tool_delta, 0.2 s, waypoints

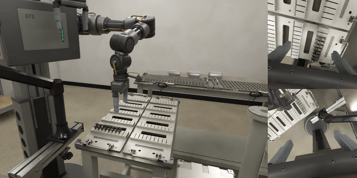R -246 -22 743, 0 100 0, -61 0 -79, 110. L -55 327 765, 0 100 0, -29 0 -96, 110. Base. Camera 479, 1 31 95, 100 -2 0

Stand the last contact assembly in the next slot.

done
